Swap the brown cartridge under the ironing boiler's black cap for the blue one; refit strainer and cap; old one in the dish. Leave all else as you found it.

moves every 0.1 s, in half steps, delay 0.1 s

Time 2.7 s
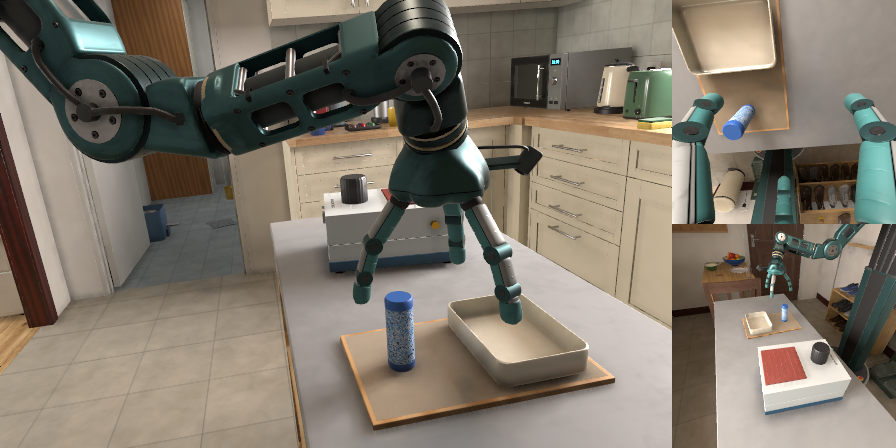C517 R523554366500600500458500409148t500416653i573542653m427542653e451503363

hold
R499492507500498494500t500506500i495497500m505497500
R496480519500494489500t500512500i490494500m510494500
R493466531499490480500i490494500m510494500
R490454543500486473500t500509500i491495500m509495500
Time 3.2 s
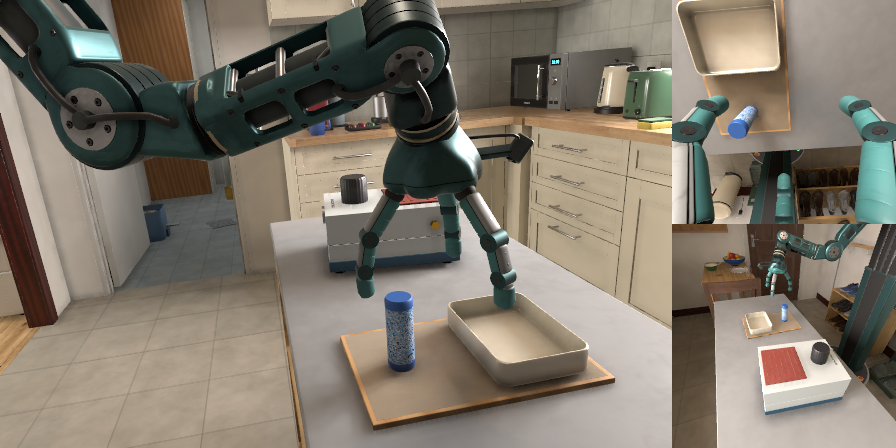C517 R523551368506600500461502408135t500424653i566538653m434538653e449505364

R488444557504482469500t500506500i491495500m509495500
R487436570510478463500t500505500i491495500m509495500
R488430581515476460500t500505500i491495500m509495500
R486428585518476460500t500507500i491495500m509495500
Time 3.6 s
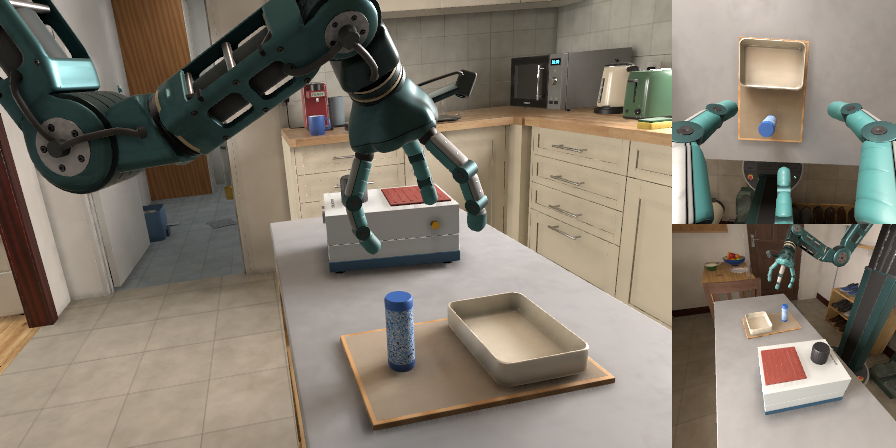C517 R521538382531595507476515404113t500433653i555532653m445532653e439510368

R486432588523476464500t500508500i490495500m510495500
R486436585526476469500t500508500i497498500m503498500
R490446575523478475500t500508500i496498500m504498500
R493456564520482481500t500508500i497498500m503498500
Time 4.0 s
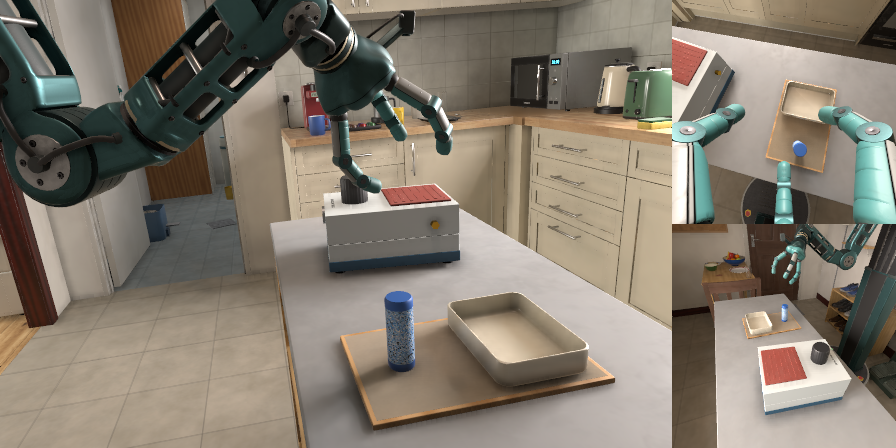C517 R518523401551581529500534406094t500442653i547527653m453527653e431514371

R493468551518486487500t500500499i494497499m506497499
R496476537514490491500t500512499i479488496m521488496
R498486523508494494500t500502500i500500499m500500499
R499492510506498497500t500510499i493496499m507496499
